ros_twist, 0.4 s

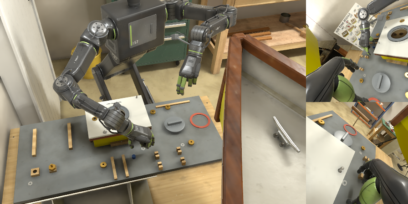R 538 -293 69, 1 0 -100, 40 92 0, 48, tips 15 4 123, 15 91 125, 6 43 75, -10 40 66, -21 39 60. L 492 -45 251, 1 0 -100, -53 85 0, 78, tips 15 0 125, 24 -93 126, 7 -93 125, -10 -40 66, -21 -39 60. Base. Camera 1205 -706 1095, -58 41 -70, 57 82 1

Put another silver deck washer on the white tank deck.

right_twist: {linear: {x: -0.004, y: -0.006, z: -0.033}, angular: {x: 0.00, y: 0.01, z: -0.21}}
right_gripper: {position: 0.023}
right_thumb: {thumb_x: 0.003, thumb_y: 0.038, thumb_z: -0.035}
right_index: {index_x: 0.003, index_y: -0.042, index_z: -0.038}
right_middle: {middle_x: 0.000, middle_y: 0.000, middle_z: 0.000}
right_ring: {ring_x: 0.000, ring_y: 0.000, ring_z: 0.000}
right_little: {little_x: 0.000, little_y: 0.000, little_z: 0.000}
left_twist: {linear: {x: 0.000, y: 0.000, z: 0.000}, angular: {x: 0.00, y: 0.00, z: 0.00}}
left_gripper: {position: 0.078}
left_thumb: {thumb_x: 0.000, thumb_y: 0.000, thumb_z: 0.000}
left_index: {index_x: 0.000, index_y: 0.000, index_z: 0.000}
left_middle: {middle_x: 0.000, middle_y: 0.000, middle_z: 0.000}
left_ring: {ring_x: 0.000, ring_y: 0.000, ring_z: 0.000}
left_little: {little_x: 0.000, little_y: 0.000, little_z: 0.000}
cmd_vel: {linear: {x: 0.000, y: 0.000}, angular: {z: 0.000}}
